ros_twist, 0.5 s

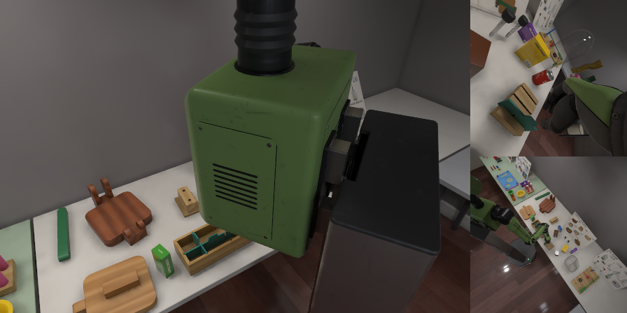R 172 -438 862, -42 15 -89, -44 -90 6, 18, tips 15 30 124, 23 63 125, 6 63 125, -10 40 66. Base. Camera -83 326 1668, 38 -71 -59, -89 -45 -3

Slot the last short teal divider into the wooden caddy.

twist: {linear: {x: -0.007, y: 0.012, z: -0.009}, angular: {x: 0.00, y: -0.01, z: -0.03}}
gripper: {position: 0.018}
thumb: {thumb_x: 0.000, thumb_y: 0.000, thumb_z: 0.000}
index: {index_x: 0.000, index_y: 0.000, index_z: 0.000}
middle: {middle_x: 0.000, middle_y: 0.000, middle_z: 0.000}
ring: {ring_x: 0.000, ring_y: 0.000, ring_z: 0.000}
cmd_vel: {linear: {x: 0.000, y: 0.000}, angular: {z: 0.000}}
